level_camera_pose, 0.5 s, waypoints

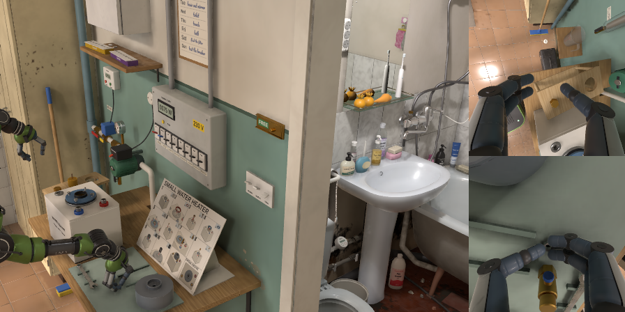R -410 1199 1547, -1 100 0, -61 0 -79, 3, tips 0 -11 129, 12 10 130, -12 8 131. L -866 911 2089, 11 94 33, 91 -22 35, 42, tips 0 30 146, 12 -28 146, -12 -29 147. Base. Camera 1207, 0 40 92, 100 -1 0
R398800637499600500439500421003t500500500i500500500m500500500 L283728772511594533591478535042t500500500i500500500m500500500 B500500500

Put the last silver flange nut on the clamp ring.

R398796637499600500439500421000t500501500i500499500m500499499 Lt500500499
